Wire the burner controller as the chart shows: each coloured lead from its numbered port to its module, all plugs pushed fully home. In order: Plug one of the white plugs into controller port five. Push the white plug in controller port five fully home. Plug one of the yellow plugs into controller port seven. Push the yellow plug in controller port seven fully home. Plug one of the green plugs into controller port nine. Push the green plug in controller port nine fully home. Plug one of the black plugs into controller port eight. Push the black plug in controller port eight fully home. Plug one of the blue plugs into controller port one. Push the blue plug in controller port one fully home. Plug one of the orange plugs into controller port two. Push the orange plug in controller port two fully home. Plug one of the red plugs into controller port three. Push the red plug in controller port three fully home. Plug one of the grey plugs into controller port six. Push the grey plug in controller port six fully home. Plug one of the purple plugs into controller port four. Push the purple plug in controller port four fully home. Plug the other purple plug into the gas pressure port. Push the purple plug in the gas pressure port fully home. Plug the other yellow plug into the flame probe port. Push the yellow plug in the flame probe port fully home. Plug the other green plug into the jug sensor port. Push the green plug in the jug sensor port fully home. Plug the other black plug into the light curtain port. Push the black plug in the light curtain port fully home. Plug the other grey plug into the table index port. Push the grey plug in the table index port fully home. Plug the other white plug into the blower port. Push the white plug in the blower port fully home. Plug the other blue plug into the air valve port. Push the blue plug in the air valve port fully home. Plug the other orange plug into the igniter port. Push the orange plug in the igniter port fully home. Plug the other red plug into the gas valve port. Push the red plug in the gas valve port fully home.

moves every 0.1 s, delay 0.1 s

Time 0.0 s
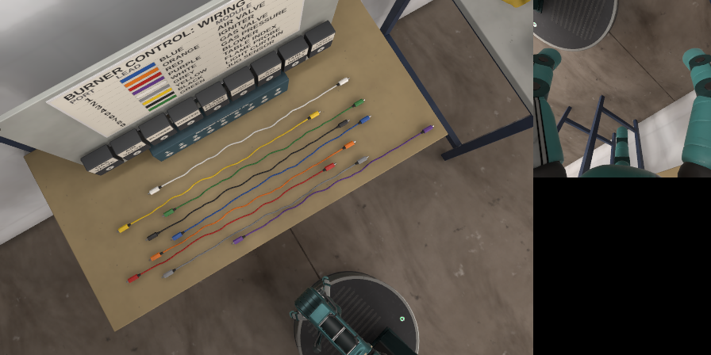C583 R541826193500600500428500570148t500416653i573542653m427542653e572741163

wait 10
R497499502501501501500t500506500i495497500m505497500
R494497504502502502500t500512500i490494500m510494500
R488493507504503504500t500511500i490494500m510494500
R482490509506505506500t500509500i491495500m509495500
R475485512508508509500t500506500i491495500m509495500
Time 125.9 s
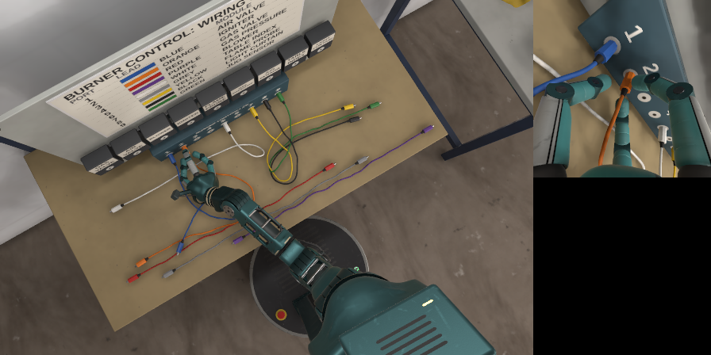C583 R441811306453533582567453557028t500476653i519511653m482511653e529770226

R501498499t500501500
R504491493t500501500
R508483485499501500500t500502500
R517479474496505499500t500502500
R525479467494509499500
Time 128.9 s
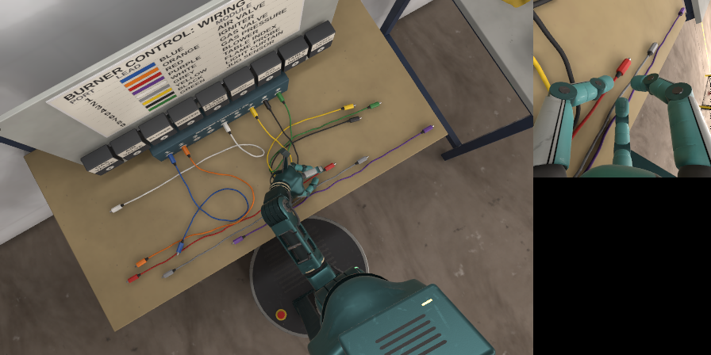C583 R536808294570563533566461435025t500479653i518510652m482510653e545770209

R526512512
R525516512
R517517508
R509516505
R503510502
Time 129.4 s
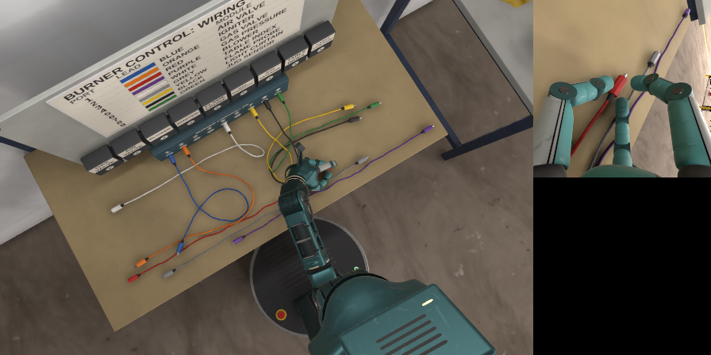C583 R547815299570563533565461435025t500479652i518510652m482510653e543770207

hold
hold
Rt500497501
Rt500500501i498499500m501499500
Rt500503501i496498500m503498500
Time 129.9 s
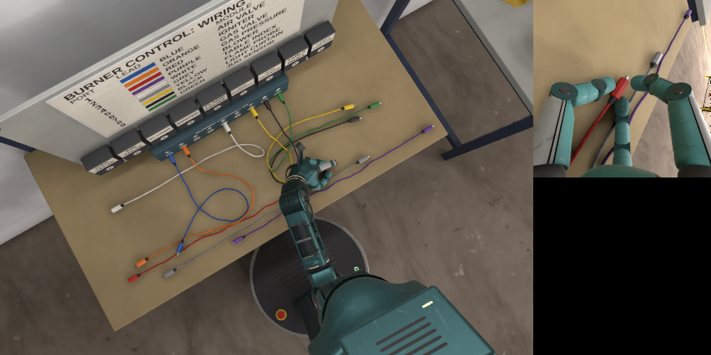C583 R547816299570562534566461435022t500481651i518510652m484510652e542770207

Ri496497500
Rt500500501i496497500m500500501
Rt500502499i496498498m503498498
Rt500506498i492495496m509495496
Rt500510496i488493493m514492493
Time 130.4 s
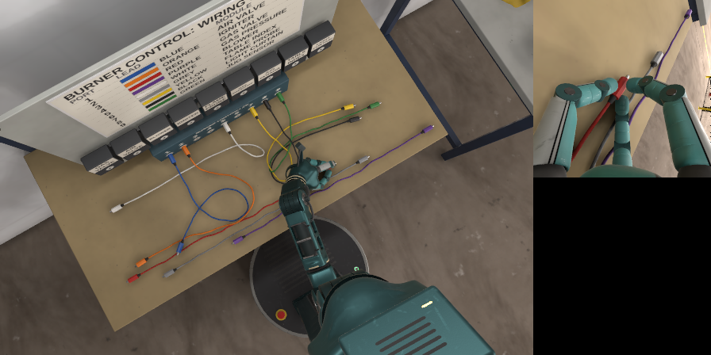C583 R547816299570563534566461435014t500485652i512507652m486508652e542770207

Rt500510496
hold
Rm513492493
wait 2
R499495501
R496485502500498500500
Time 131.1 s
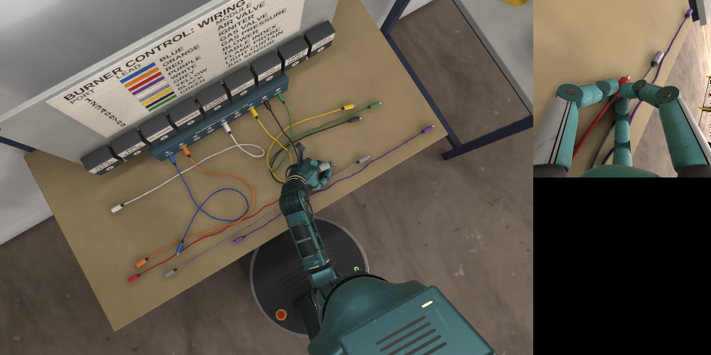C583 R547816299570563534566461435006t500486652i504503647m487508652e542770207

R486473506501493500500
R475466508501489499500t500507497i501500501m510494496
R463460509501483499500
R456459508501478499500m510494495
R456465504501475499500t500508496i499499499m511494494
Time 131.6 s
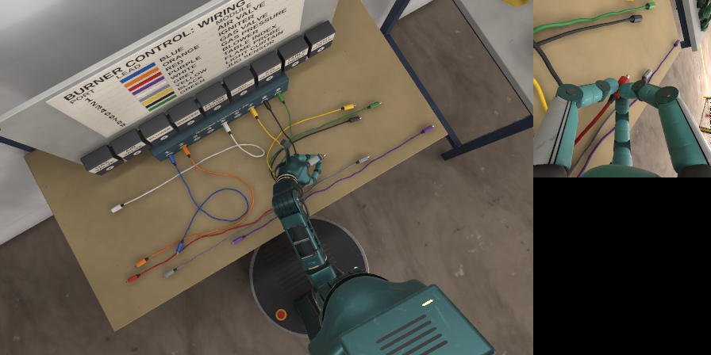C583 R535800303563562547577461449006t500485652i504502648m487508653e543771209

R458474501501473500500t500509496
R462487499500472501500i498499499m512493494
R464498499500472501500
R460505500500473500500
R453508502500472500500t500508496i500499500m511494494
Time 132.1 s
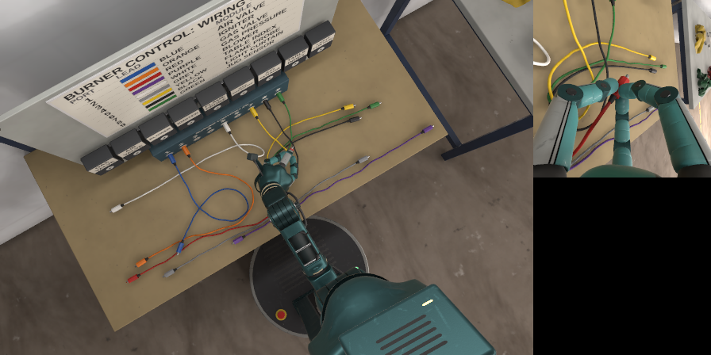C583 R514792304534561572592461490006t500486652i504502647m487507653e544770208

R446510504499472500500
R442511505499472501500t500507497i501501501m510494495
R440512506498472502500i502501501m509494495
R440513506498472502500
R442514505498472501500m508495495
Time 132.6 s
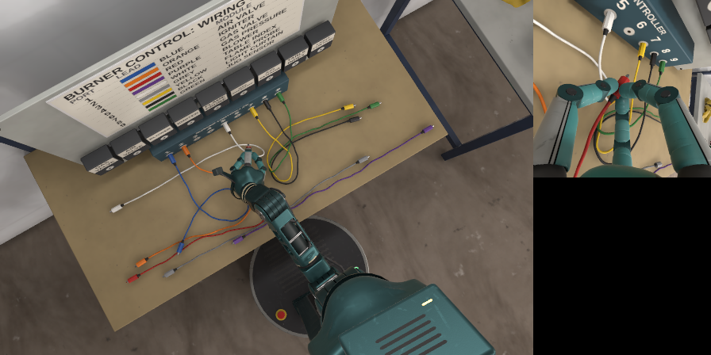C583 R484797306495562578586462535007t500485652i505503648m487507653e541771214

R444514503499472499500t500506497
R448515503500473499500m508495495
R454515504500477499500t500508496i499499499m510494494
R467514507500484499500t500509496i497498498m511493494
R479512510499492500500t500510495i496497497m513492493
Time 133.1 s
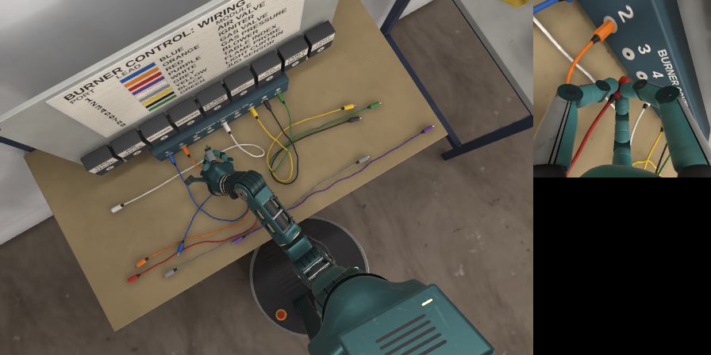C583 R456805307463563569562461568007t500486652i505503648m487507652e531770228

R491508507499497500500i496498498
R498503503t500509496i499499500m511493494
Rt500507497i501501501m510494495
hold
Ri502501501m509494495
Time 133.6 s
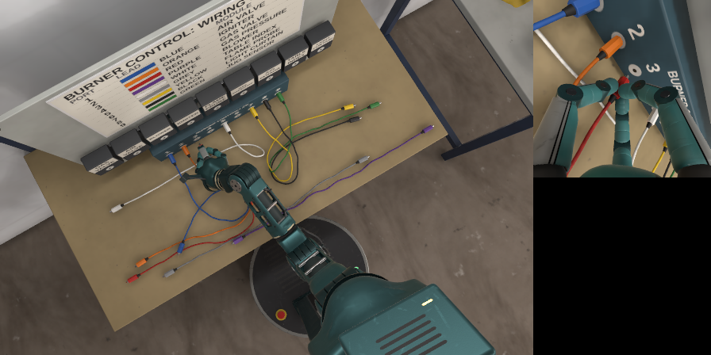C583 R453807310460563567558461571006t500485652i504502647m487508652e527769232

Rt500505498i503502502m507495497
Rt500504498i504502502m505496497
Rm505496497
Rm505496497
Rm506496497
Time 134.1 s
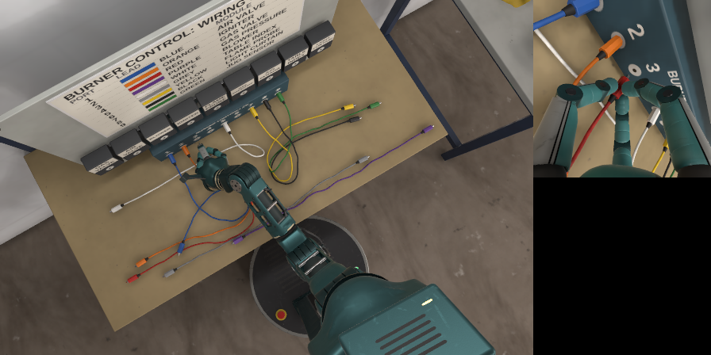C583 R453807310460563567558461571009t500485652i508504650m487508652e527769232

R499500501500501500500t500506497i499499499m507495496
R498499504500503500500i498499499m507495496
R496499506500504500500m508495496
R496499506500504500500m508495496
R497500505m508495496
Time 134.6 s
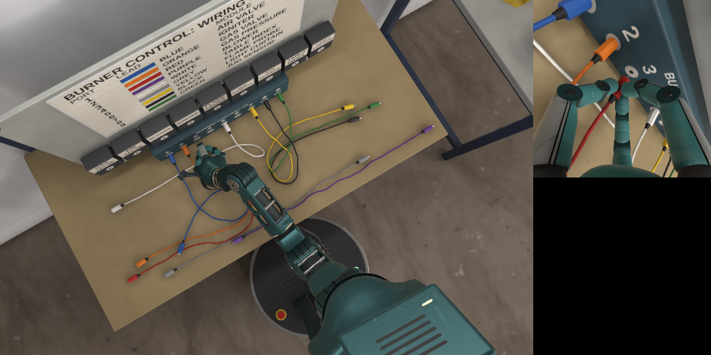C583 R452807311463563568561461569008t500485652i506504649m487508652e526769233

R498501504501501501500
R498501504503500502500
R499501502506499503500
R499500501507498504500
R499501501508497505500i499499500m508494496
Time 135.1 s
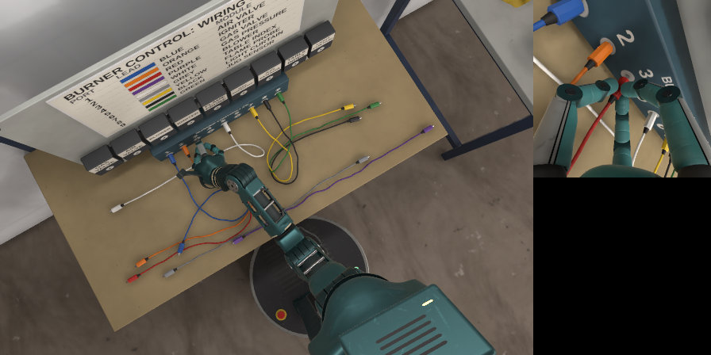C583 R451807313462558572563460566008t500485652i506504649m487508652e526769233

R499501502506498504500i500500501m508495496
Rt500507497i498499499m509494495
R498499503t500508497i497498498m511493494
R498499504t500509496i496497497m512492493
R497499506501500500500t500511495i495497497m514491492
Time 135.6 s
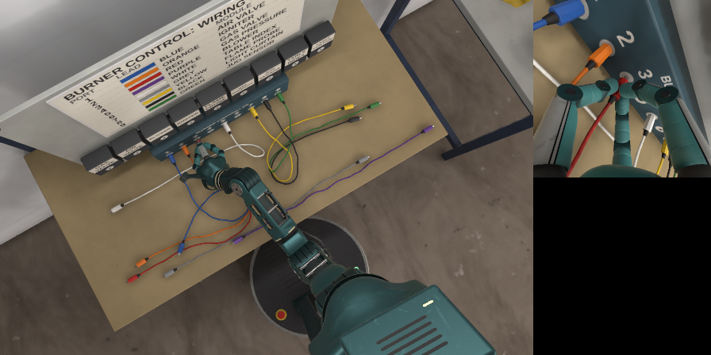C583 R451807313458552574563458565006t500486652i504502648m487508652e528770231

R496500507t500512494i495497497m515490491
R496499507i495497497m516490491
Rm516490491
Rt500512494m516490491
hold
hold
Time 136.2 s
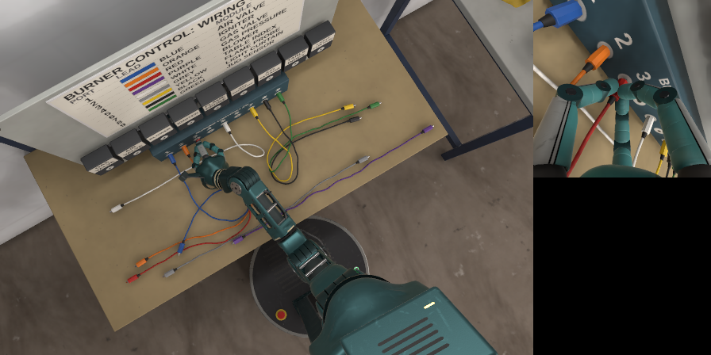C583 R450807314458552574563458565004t500486652i503501647m487507652e527770232

R499500502t500506497i498499499m508495496
R501500500t500499500i500500501m501500500
R501501499503500502500i501501500m499500500
R501502499506499504500t500499500i502501500m499501500
R501502498508499504500t500499500i503502500m498501500
R501501498508499504500t500498499i503502500
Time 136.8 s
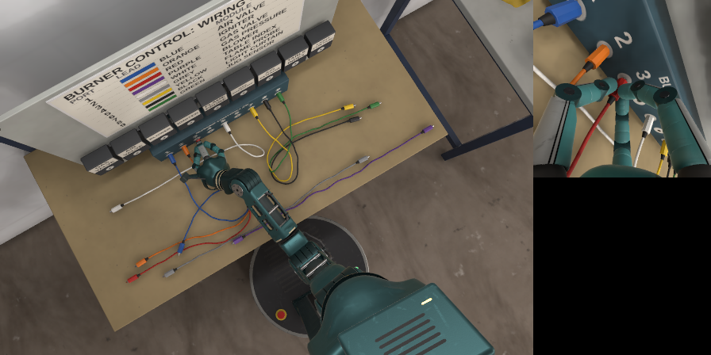C583 R450807314456547576564457564008t500484652i503502647m485508652e529770230

R501503498506499504500t500494500i509505503m496503500
R501505498505499503500t500495500i511506504
R501507498505499503500i510506504
R501507498505499502500i507504503
R501504499504500501500t500499501
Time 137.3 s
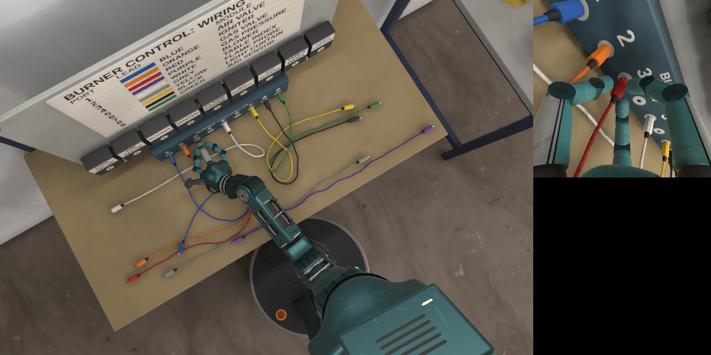C583 R451809313452536580566454560023t500479652i514508651m481511652e531771227

Ri503501501
Rt500499501
hold
Rt500503500i498499500m502499500
R500502500t500506500i496498500m504498500
R500503500t500506500
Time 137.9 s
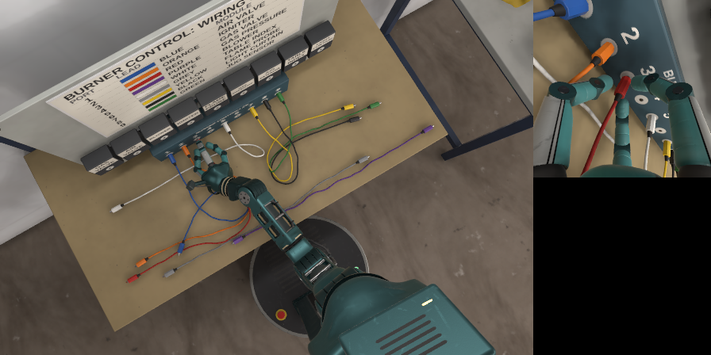C583 R451810313452533581566452558026t500479653i518511652m481511652e532771226

R500503500t500506500i496498500m504498500
Rt500506500i496498500m504498500
Rt500506500i496498500m504498500
Rt500501500i500500499m504497500
Rt500506497i494496497m506497497
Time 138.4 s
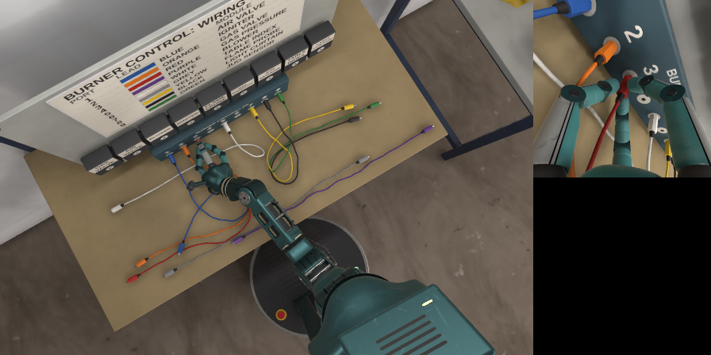C583 R451811313452532581566452558013t500487653i514508653m486508653e532771226

Rt500516492i482489490m517490490
Rt500520489i476486485m522487485
hold
Rt500520488i475485483m524486483
Rt500519489i476486485m522487485
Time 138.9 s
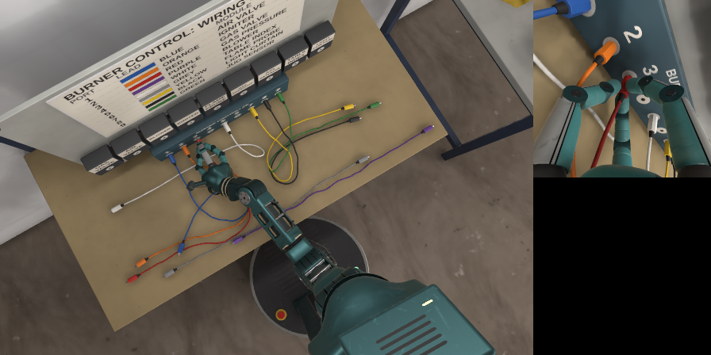C583 R451810313452532581566452558009t500489652i513507652m488507652e532771226

Rt500521487i474485482m525486482
R499501502499501500500t500523485i471483479m527484479
R497500503498502500500t500524484i470483477m528484477
R496500505m528484478
R495501507t500524485
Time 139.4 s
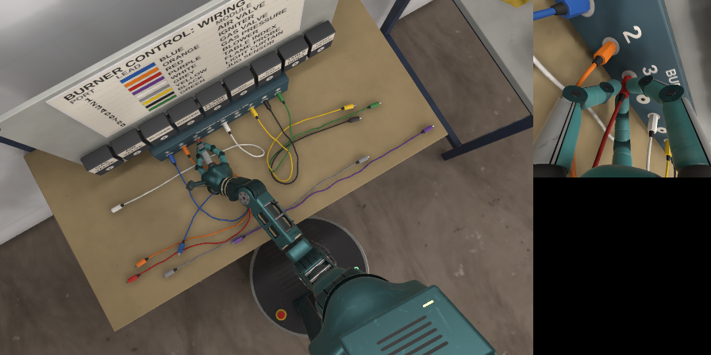C583 R451810313453533582567453558008t500490652i513507652m489506652e531771226

R495501510
R494501511
R493501513
R493502513
hold
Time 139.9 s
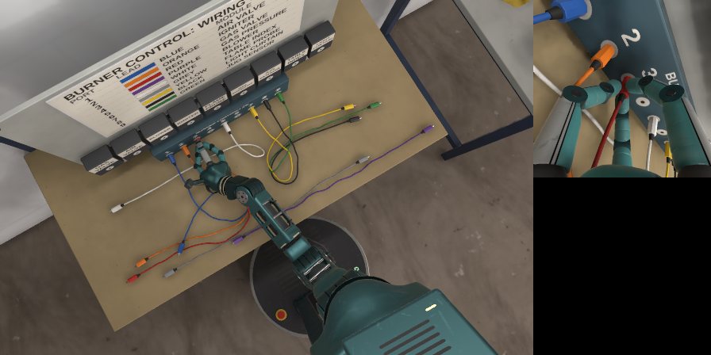C583 R450810314453533582567453558008t500490652i513507652m489506651e530770228

R495501510
R498501505
R501501500
R501501499
R501501499
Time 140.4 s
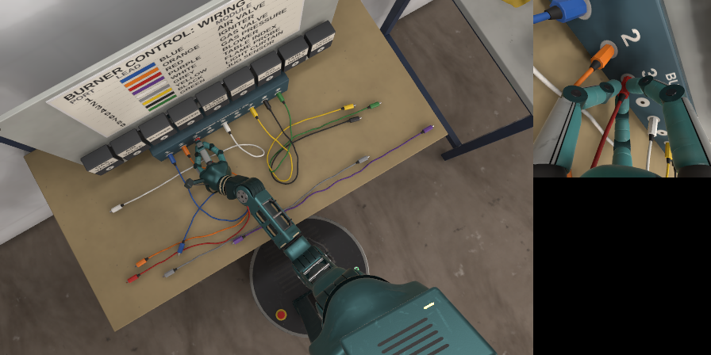C583 R450810314453533582567453558008t500490652i513507652m489506651e530771227

hold
hold
Rt500521487i473484481m525486482
R502501499t500509494i485491491m513492491
R502501498500500499500t500495499i500500499m498501499
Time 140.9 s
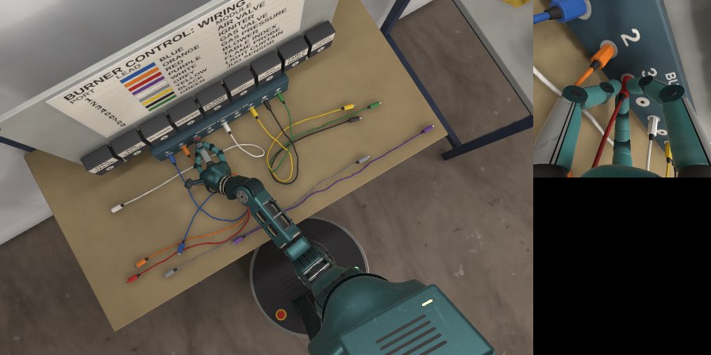C583 R450810314453533582567453558008t500490652i513507652m489506651e531771227

R503502497t500490501i505503501m493504501
R503502495t500490501i506503501m493504501
R503500495t500491501i505503500m494504501
R501499497t500494500m498501500
Ri500500499
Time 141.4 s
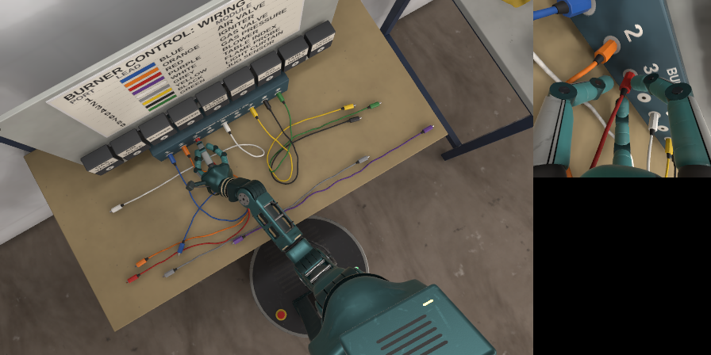C583 R451811312453534582567453558027t500478653i519511653m482511652e532771226

Ri499499500
hold
R501498499t500500501
R505490492500499500500t500501500
R510482482499498499500
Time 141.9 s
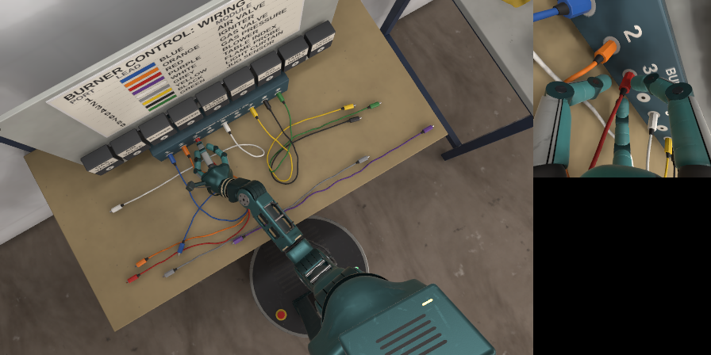C583 R452810312453534582567453558027t500476653i518511652m482511652e532771225

R517478468497494498500t500502500
R523479456495489496500t500502500
R524481444493482495500
R520484438493477494500
R507490440493472493500
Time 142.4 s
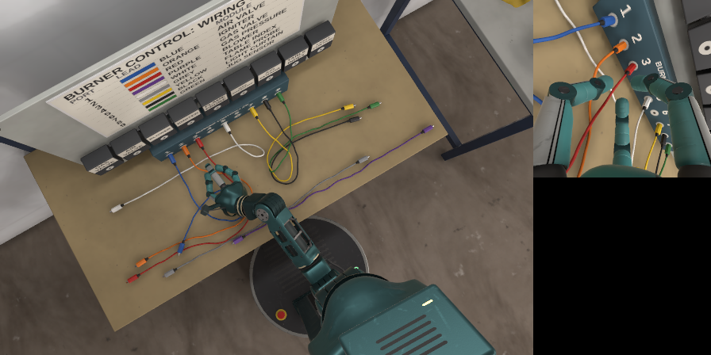C583 R461800290441543568551455573026t500479653i518511652m482511652e542771213

R493497447493469492500
R478504458493467492500
R469509464494467492500
R468511459497467493500
R472511448499467495500
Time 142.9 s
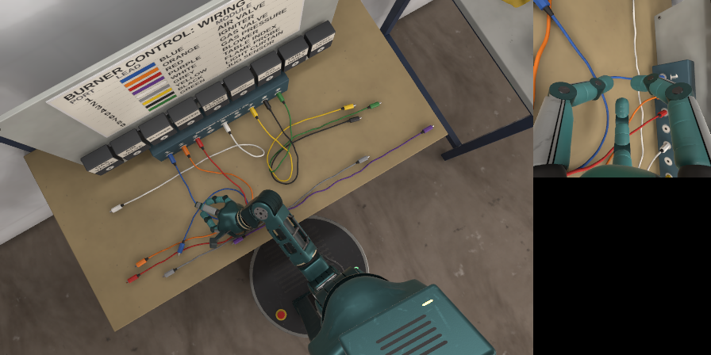C583 R454801265422558524499460592025t500479652i518511652m482511652e541771215

R479511437500468497500
R483510434500470499500
R484510440500472498500
R483508451500475498500
R485506464499480498500
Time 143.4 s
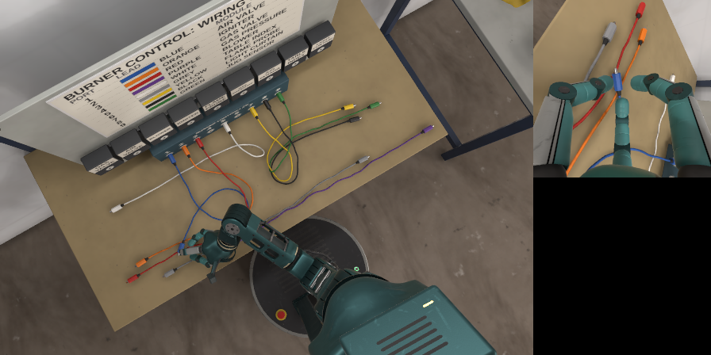C583 R444806233423562484451460578025t500479652i518511652m482511652e535771220

R490504475499486499500
R495502487
R499500495500498500500
hold
hold
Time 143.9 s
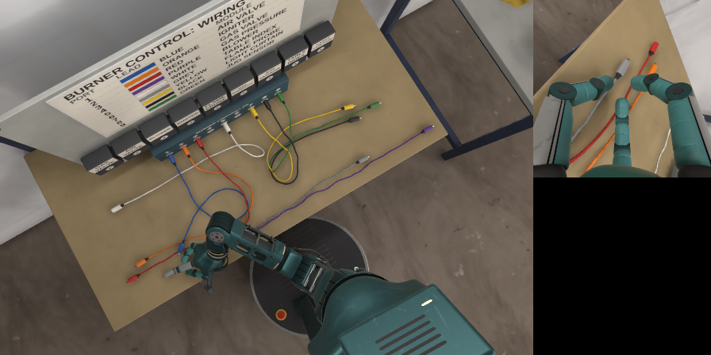C583 R441808224428563471439461569025t500479652i518511652m482511652e530771223

R489503497500496500500
R478507493500492500500
R473512491500490500500
R475516492500491500500
R483518494
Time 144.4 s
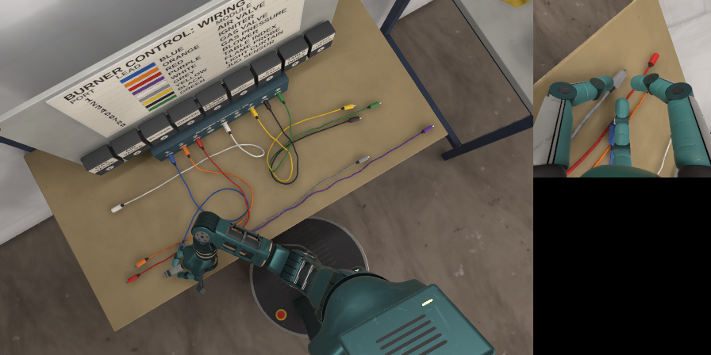C583 R432812221431563464432461562025t500479652i518511652m482511652e522769226

R491516496500498500500
R498510498
Rm499500501
hold
hold
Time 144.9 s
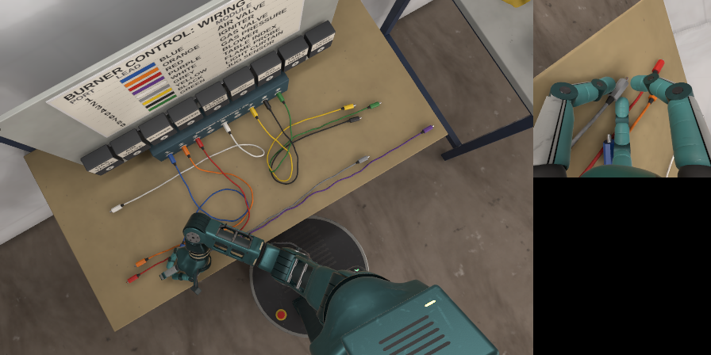C583 R429816219432562461430461559023t500482651i518511652m483510652e516768227

Rt500496502m498501501
hold
Rt500495502
Rt500502501i496498500m503498501
Rt500503501
Rt500503501i496498500m504498500
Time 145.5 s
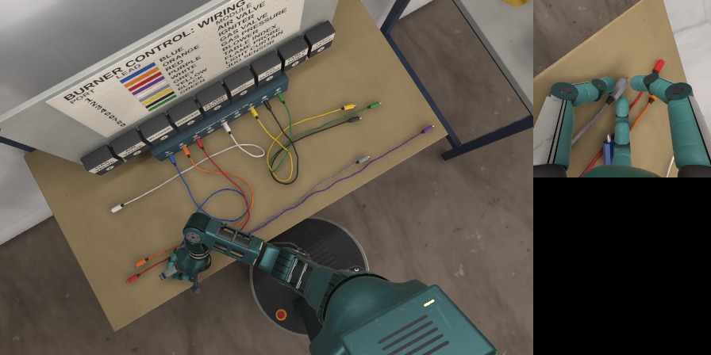C583 R429816219432562461430461559021t500482652i518510652m484509652e516768227

Rt500499500i499499499m501499499
Rt500503498i495497497m506497497
Rt500507497i490494495m511494494
Rt500509496i488493494m513492493
Ri492495495
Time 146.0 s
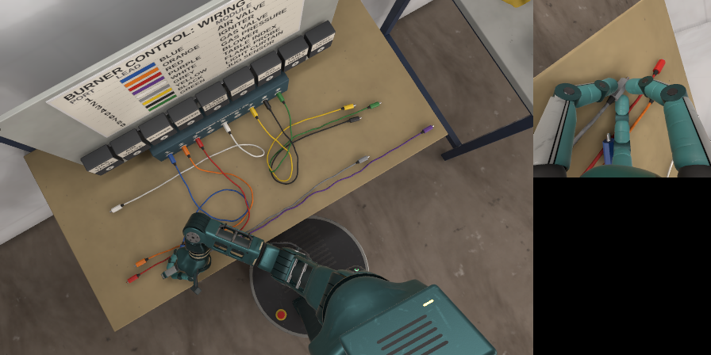C583 R429816219432563461430461560011t500485651i510506650m487508652e516768227

hold
Ri498499499
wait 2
R500495503500501500500
R499487508500502500500
R498480521500506500500t500507497i501500501m511493495
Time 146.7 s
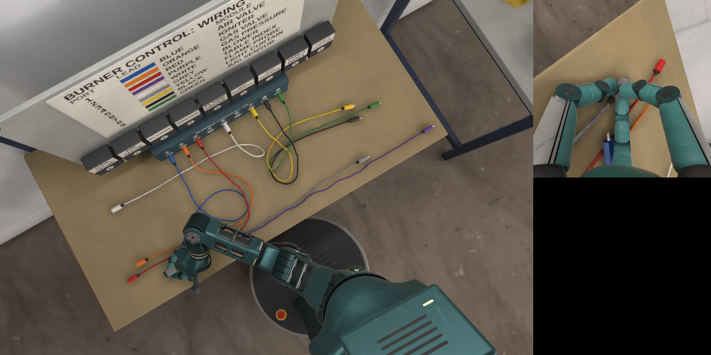C583 R429816219432563462430461560006t500486651i504502647m487507652e516768227

R497479534499510500500t500506498i503501502m508495496
R498479546499513500500m508494495
R499480553500515500500t500505498i503502501m506496497
R502482557500517500500t500504498i503502501m505497497
R505483557500518501500
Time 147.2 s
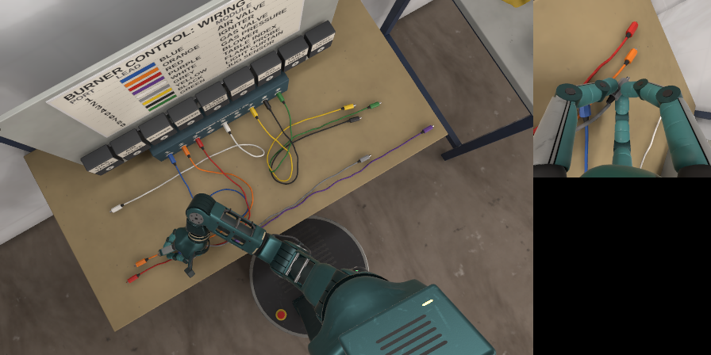C583 R428806238427563474442462571008t500485652i507504649m487507652e516767232

R509484554500521501500
R513486551501524500500
R520491546501525499500m506496497
R526494544501525500500m505496497
R533497544500523500500i499500500m506496497
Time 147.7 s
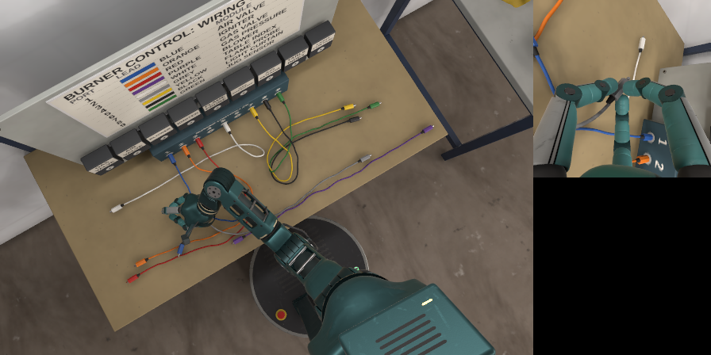C583 R433798266422563503472461588010t500485652i509505649m487508652e520768235

R537497545500521500500m505496497
R541494543500520499500m505496498
R543490541501520499500t500505498m506495497
R543487539502522499500t500506497i498499499m508494496
R542487540502524499500t500507497i497498498m509494495
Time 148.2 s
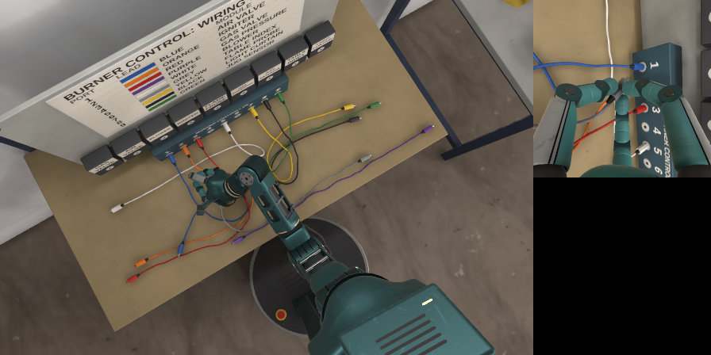C583 R452795290429563532507461592010t500485652i508505649m487508652e528769234

R540496541501524500500t500508496i496497497m510493494
R538507543500523501500t500509495i495497497m511492493
R537518543500521501500m512492493
R536523542500520500500m512492493
R532525537500517500500i498499499m512492493
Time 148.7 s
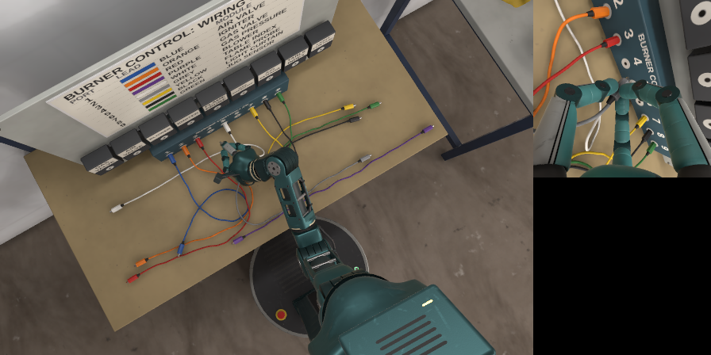C583 R473795312447563557542461582006t500486651i504502647m487507652e533770233

R525524531500513500500m512492493
R514520524500508500500m512492493
R504515518500505500500m512492493
R499508510m511492493
R499504503t500506497i502501501m507494496
